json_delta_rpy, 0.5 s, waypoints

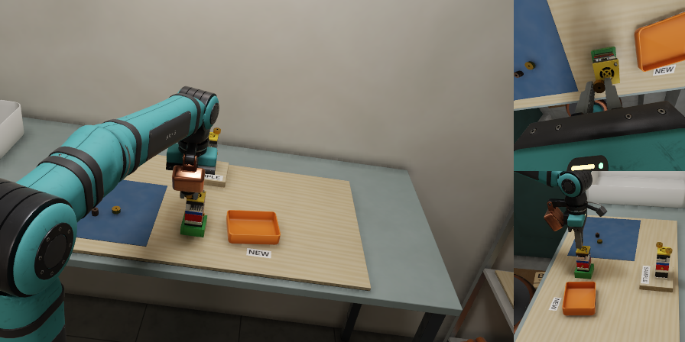R 601 -25 952, 0 0 -100, 28 -96 0, 20. Camera -322 -348 1652, 83 15 -53, 26 -96 13

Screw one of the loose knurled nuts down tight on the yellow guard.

{"arm": {"position": {"x": 0.6, "y": 0.6, "z": 0.9}, "rotation": {"roll": 0.0, "pitch": 0.1, "yaw": 11.5}, "grip": 0.27}}
